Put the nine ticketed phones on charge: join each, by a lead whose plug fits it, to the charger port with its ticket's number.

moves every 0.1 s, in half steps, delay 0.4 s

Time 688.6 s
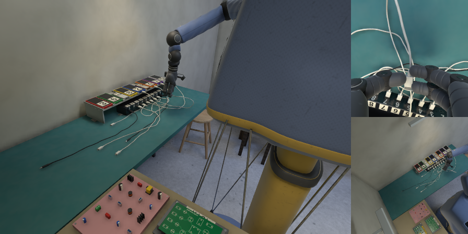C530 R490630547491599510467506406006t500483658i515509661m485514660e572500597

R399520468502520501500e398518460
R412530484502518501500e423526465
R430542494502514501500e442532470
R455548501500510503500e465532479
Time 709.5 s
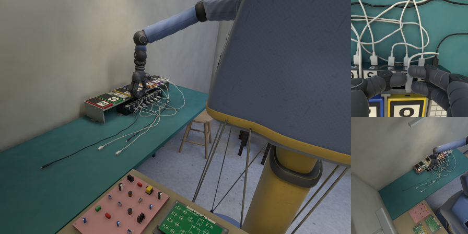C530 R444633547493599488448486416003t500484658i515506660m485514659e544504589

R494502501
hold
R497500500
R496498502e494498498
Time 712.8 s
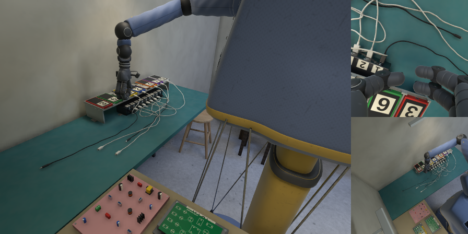C530 R430621506497599490483490402015t500480659i515519660m485518660e514496574

R445498400505470504500e423498418
R442498400505470504500e425500412
R441500402502470504500
R438500402502470504500e436504408
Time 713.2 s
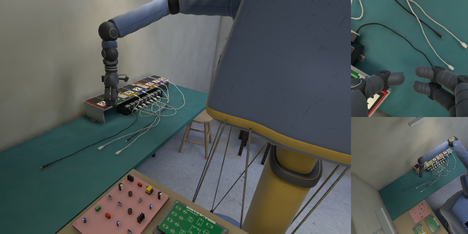C530 R419620483499600492507492401015t500480659i515519660m485518660e495495558

R437500404502470504500
R437502404503470505500e442498398
R436502405503470505500e446498393
R433502408503470505500e453504391
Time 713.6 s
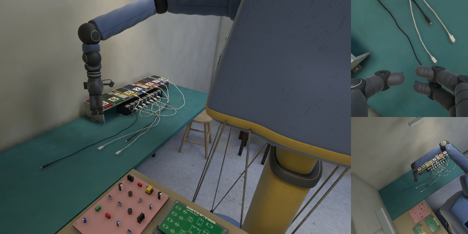C530 R406620461498600494530495405015t500480659i515519660m485518660e478495538

R433504408502470504500
R433504411501470506500
R437502419501474506500
R443504427501478506500
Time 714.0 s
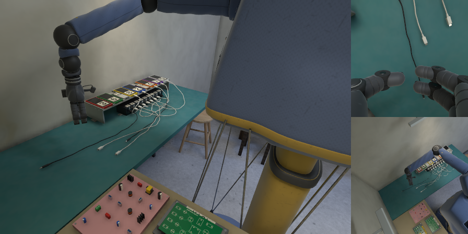C530 R390621438497600496554498416015t500480659i515519660m485518660e463494508

R453502441501482506500e482506412
R465502455502488504500e489506426
R474500468502492504500
R485502480
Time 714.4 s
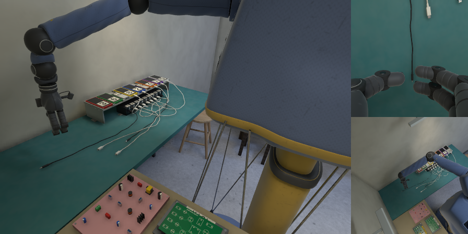C530 R377622421496600496569499428015t500480659i515519660m485518660e457495490

R492494494
R501498498
hold
hold
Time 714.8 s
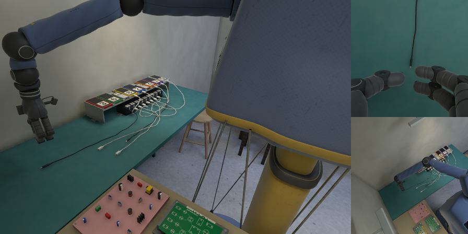C530 R367624409495600496577502436015t500480659i515519660m485518660e454497472

hold
hold
R504498501
R505498504
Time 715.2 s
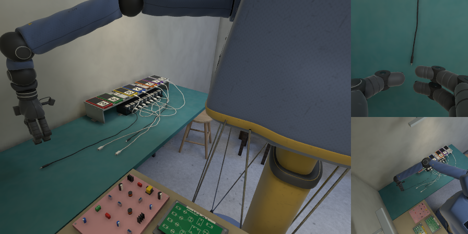C530 R366624409494600496577502436015t500480659i515519660m485518660e454497472

hold
hold
hold
R504500498
R503512500e499520494
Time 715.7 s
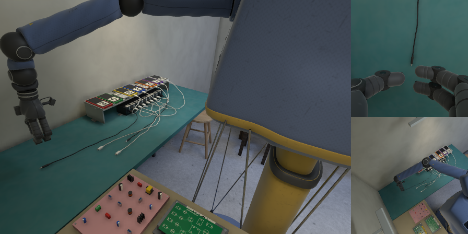C530 R367624410494600496577502436015t500480659i515519660m485518660e454497473

R501528498e499536494
R503542500e499548494
R502546501e499552494
R502542501e498550496
R503544500e499552494
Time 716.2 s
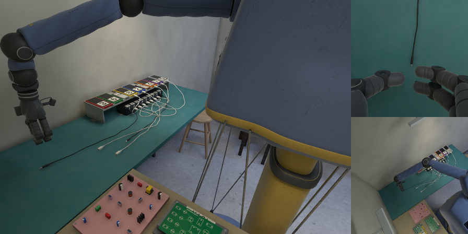C530 R367625409494600496577502436015t500480659i515519660m485518660e454498473

R503542500e499550494
R503536500e500546497
R503538500e500548497
R503536500e500546497
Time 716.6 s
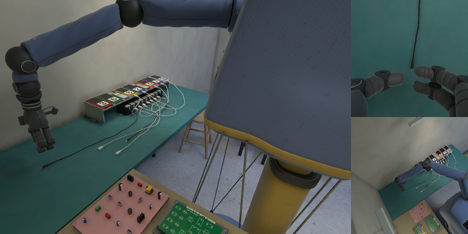C530 R367637409494600496577502436015t500480659i515519660m485518660e454511472

R503524500e500536497
hold
hold
hold
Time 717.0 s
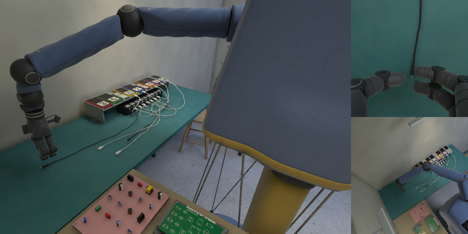C530 R367645409494600496577502436015t500480659i515519660m485518660e454518472

hold
hold
R503504497500498500500
R505512494
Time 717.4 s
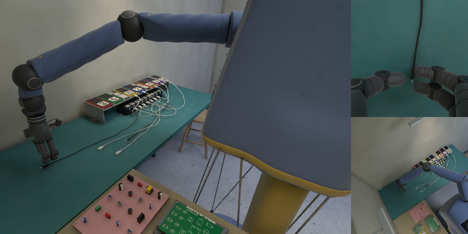C530 R367648410494600496577502436015t500480659i515519660m485518660e454521473

R506518492
R506520492
R507522495500498500500
R505522497
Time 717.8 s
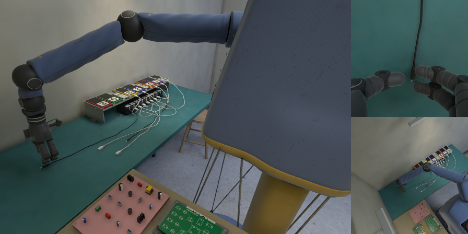C530 R367649409494600496577502437015t500480659i515519660m485518660e454522472

R503518497
R503514497
R503510500
R503504500
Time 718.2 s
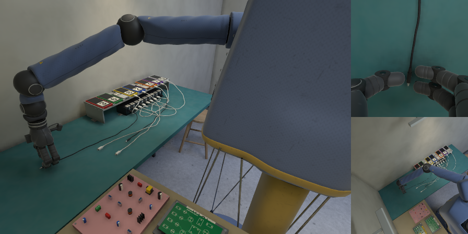C530 R368654408495600496578502437015t500480659i515519660m485518660e454525471

R503500500
Ri500499501
hold
hold
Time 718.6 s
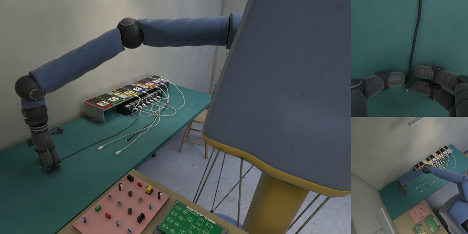C530 R368658407495600496578502437015t500480659i515519660m485518660e454528470

Rt500505500i500496501m500495500
hold
Rt500505500i500496501m500495500
Rt500504500i500495501m500495500
Rt500504500m500495500
Rt500504500i500495501m500495500
Rt500499499i500495500m500500499
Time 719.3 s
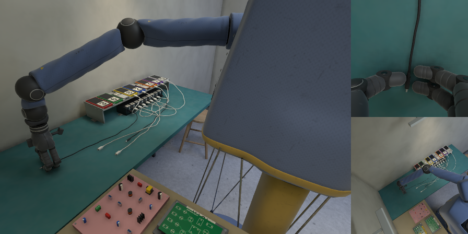C530 R368658407495600496578502437009t500484659i515516660m485515660e454528470

Ri500495500m500500499
Ri500494500
Ri500495500
Ri500495500
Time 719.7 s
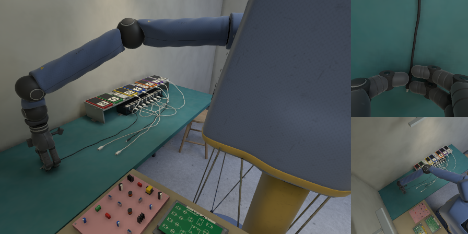C530 R368658407495600496578502437001t500487659i515512660m485510661e454528470

Ri500495500
Rt500504498i500498499m500497499
hold
hold
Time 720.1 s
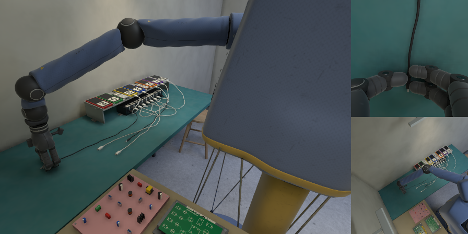C530 R368658407495600496578502437002t500485659i515508660m485511660e454528470

Ri500498499
hold
hold
R502490501
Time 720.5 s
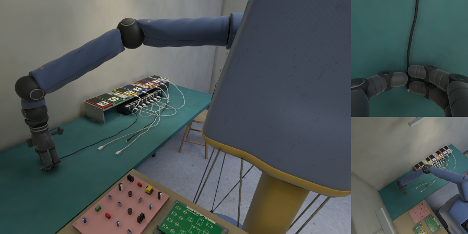C530 R368658407495600496578502437001t500486658i515507660m485511660e454528470

R502476504499504502500
R502462510500512500500
R505452519498522499500t500504498i500497498m500497498
R507452532498534499500t500505498i500496498m500496498
R511454543500544497500
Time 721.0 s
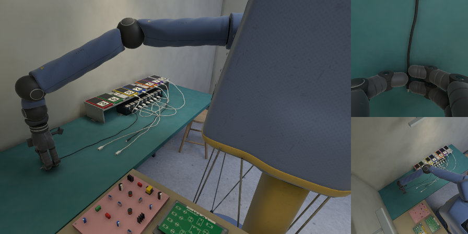C530 R368657408495600496578502437000t500486658i515507660m485510660e454528470

R515460551500550497500t500506497i500495497
R517464558500556497500m500495498
R523468563498558496500t500507496m500494497e513498563
R526472566498556496500i500494497e516500565
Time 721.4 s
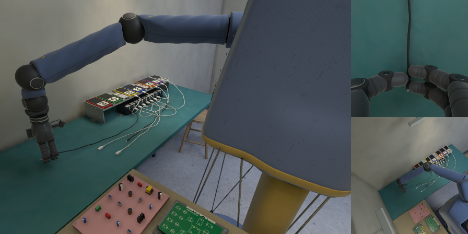C530 R369647413494600496563501422000t500486658i515507660m485510660e455522480

R528474570498556496500t500508496
R531476572497556497500i500493496m500493496
R537478577498554499500t500509495e525464573
R545482581500552497500i500492496m500492496e526442566
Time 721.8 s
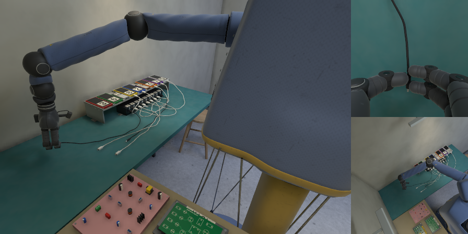C530 R372640424494600498530500405000t500486659i515507660m485510660e457521492

R548480584498550499500t500510494i500492495e536462579
R554484589497546497500i500491495m500491495
R562488595497540497500
R563488596498534499500t500511493m500490495
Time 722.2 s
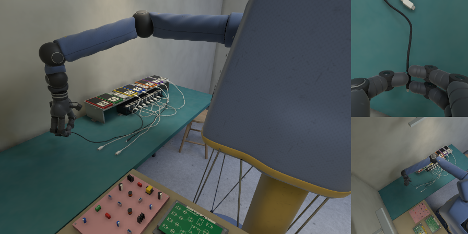C530 R380635443494600499483498402000t500487659i515507661m485510660e465515513

R567492597498526499500e559472588
R569492596500520497500t500512492i500490494m500490494e558458577
R570492594500514497500e566476580
R573498597500510497500e575494585
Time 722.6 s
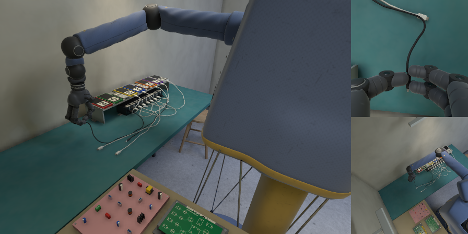C530 R391632461494600498454496411000t500487659i515507661m485510660e473514530

R571496600e577494579
R569498599e580498576
R567498597501498498500e579496568
R566498596501494498500e581494565
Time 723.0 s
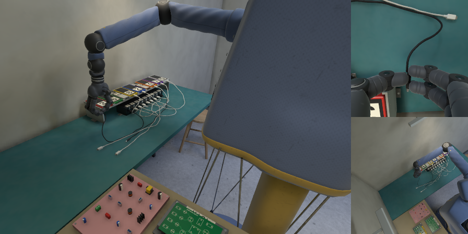C530 R406631483494600499440495420000t500487659i515507661m485510660e488508550

R561500589501490498500e578496557
R553498583500490500500e571498549
R545502568501490498500e557502537
R532500555501490498500e544498526
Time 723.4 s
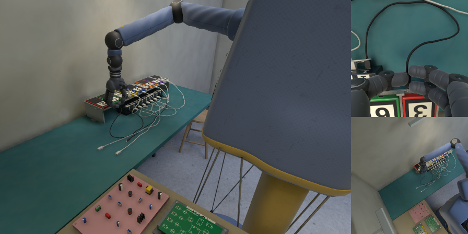C530 R421631506494600499438495421000t500487659i515507661m485510660e507506568

R522500536501492498500
R512498523
R508498509501498498500
hold
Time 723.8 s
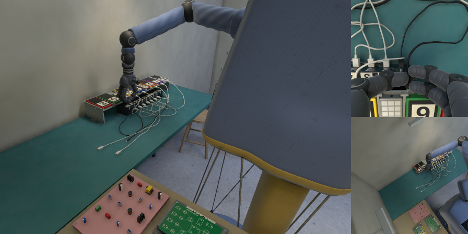C530 R433632525495600498445496417000t500487659i515507661m485510660e523504579

hold
R500498497502500501500
hold
hold
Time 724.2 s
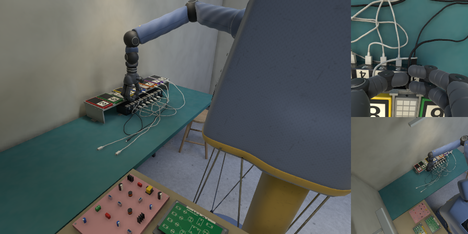C530 R437632531495600498448496415000t500487659i515507661m485510660e527504581

hold
hold
R501496496
R499496494
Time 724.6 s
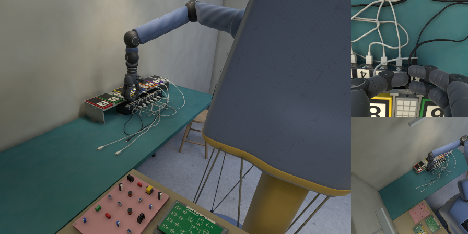C530 R437632531495600499448496415000t500487659i515507661m485510660e528504581

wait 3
R498498499
hold
R497500500500498503500
R495500503
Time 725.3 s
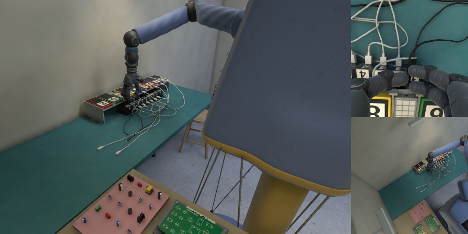C530 R437632531495600499448496415000t500487659i515507661m485510660e527504581

R496500505
R496500502502500501500
R494500501
R493500502
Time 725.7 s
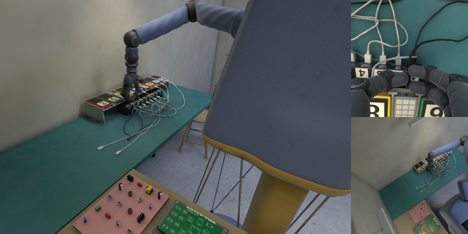C530 R436632531494600499449496414000t500487659i515507661m485510660e527504581

R494500501
R496500499
R497498500
R497498500
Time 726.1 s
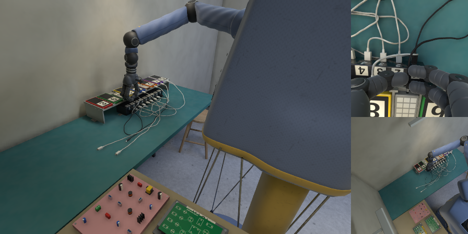C530 R434633533493600499449496414000t500487659i515507661m485510660e527505581

R496498502
R493496502
R493496502
R493496502
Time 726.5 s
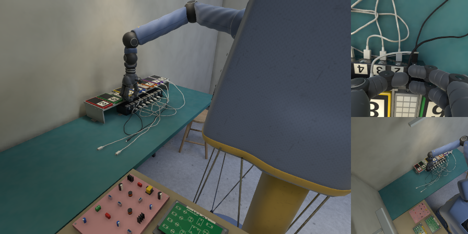C530 R433634533493600499449496414000t500487659i515507661m485510660e526505581

R493496502
R491496505
R489496504
R489496504
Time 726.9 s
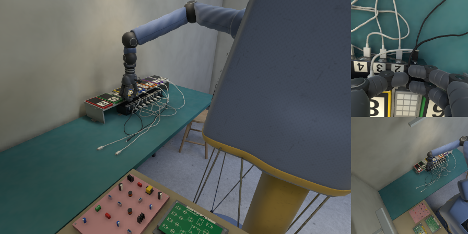C530 R432634534493600499449496414000t500487659i515507661m485510660e526505581

hold
hold
R492496504
hold
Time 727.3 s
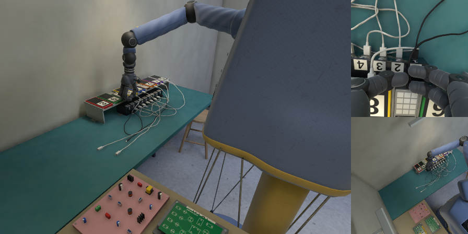C530 R431634534494600499449496414000t500487659i515507661m485510660e525506580

R494496501t500511493i500491494m500491495
R500498497500500500500t500504496i500500497m500499497
R503498497t500495500i500509499m500507499
Rt500492501i500512500m500510500
R502490494t500491501i500513500m500510501e497494497
R505480491t500495500i500507501m500510502e503486500
R507472482500496500500m500505501
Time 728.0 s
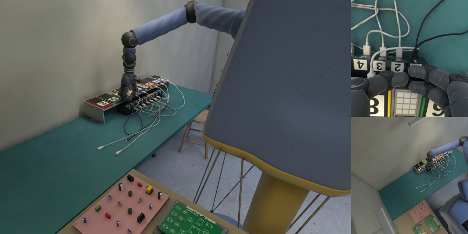C530 R431634535493600499449496414000t500487658i515508660m485511660e526506581

R508464468500490500500m500500501
R505460450501482498500i500499500m500498500
R502468429500472497500
R494480410500464497500e455482470
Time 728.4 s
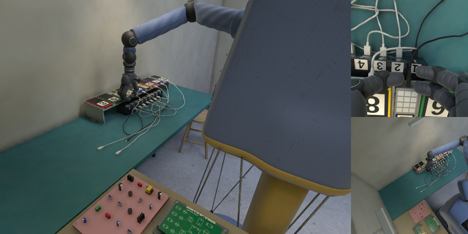C530 R432632534493600499449496414019t500479659i515520660m485520660e526504581

R490488399500458497500
R486494395501456498500
R483502395501454498500
R480506395501454498500e428496443
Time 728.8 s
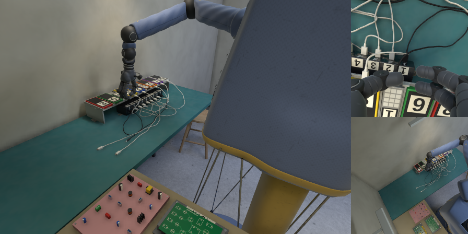C530 R433625521494600498465496406019t500478658i515520660m485520660e520498576

R480508395501454498500
R479512397501454498500
R478516398500454500500
R478518401500454500500e434508430
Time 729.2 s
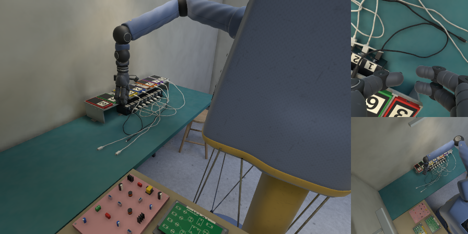C530 R430624501496600498494497400019t500478658i515520660m485520660e509497568

R478522401501454498500e433506424
R475528401501454498500e434512420
R475534401502454501500e438518418
R477540408502456501500e446522424
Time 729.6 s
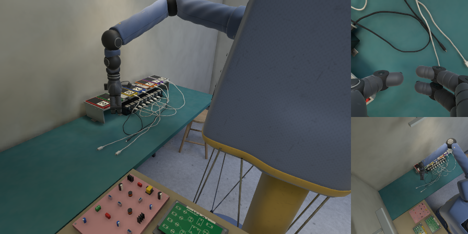C530 R424628476499600498534498406019t500478658i515520660m485520660e489497549

R483544421502462501500e454528431
R485546436502470501500e462532440
R491546454500478500500e473532457
R494538469499486502500
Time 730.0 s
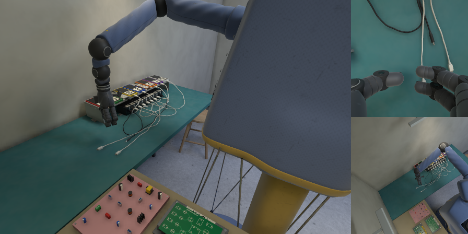C530 R419634457500600499562499421019t500478658i515520660m485520660e478499535

R497528482
R502516491502498501500
R503506497
hold
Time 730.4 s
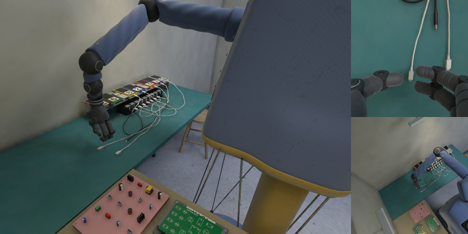C530 R416645443501600500579499439019t500478658i515520660m485520660e469505520

hold
hold
hold
R500508497
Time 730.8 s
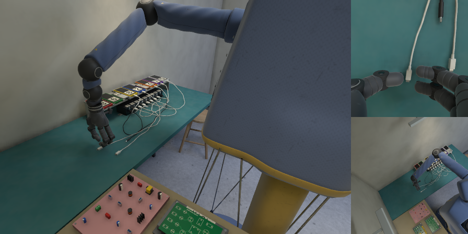C530 R415649441500600500581500441019t500478658i515520660m485520660e467508518

R501518496
R501526496
R500528497499500502500
R503524497
R503516497
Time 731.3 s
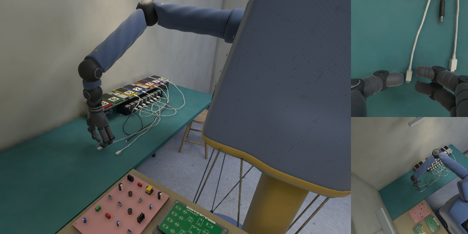C530 R415652441500600500581500441019t500478658i515520660m485520660e467510517

R500510497500500500500
R500506497
hold
hold
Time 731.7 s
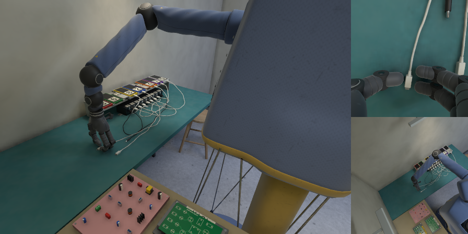C530 R415657441500600499581500441019t500478658i515520660m485520660e467513518

Rt500504500i500495500m500495500
R501502498
Rt500504500m500495500
R501504498t500503500i500495500m500495500
Rt500503500m500495500
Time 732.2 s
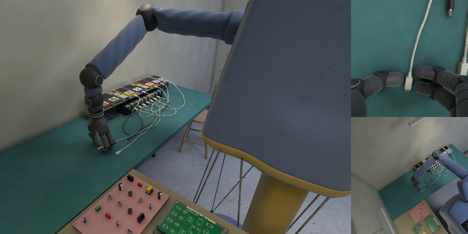C530 R415658441500600499581500441019t500478658i515520660m485520660e466514517

Ri500496500m500495500
Rt500499500i500496500m500500501
R501502498i500496500m500501500
Ri500495500
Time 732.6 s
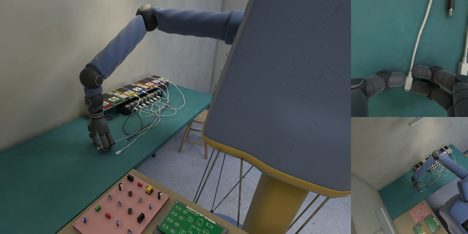C530 R415658441500600499581500441008t500483658i515513660m485513660e466515517

R501504498
Ri500495501
R501502498t500500501
Ri500495501
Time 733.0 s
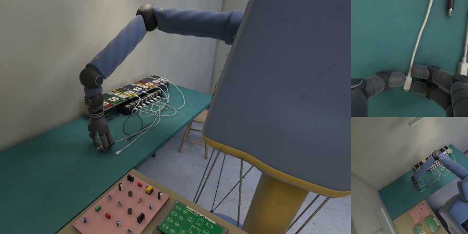C530 R415658440500600499581500441007t500482658i515511660m485513660e466515517

Ri500495500
Rt500501500i500498500
Rt500506498i500497498m500496499
Rt500510496i500493496m500493497
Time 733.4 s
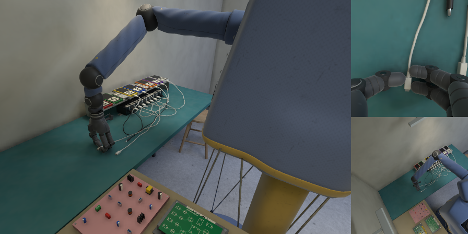C530 R415658440500600499581500441007t500481658i515508660m485514660e466515517

Rt500513493i500490494m500490495
hold
hold
Rt500511494
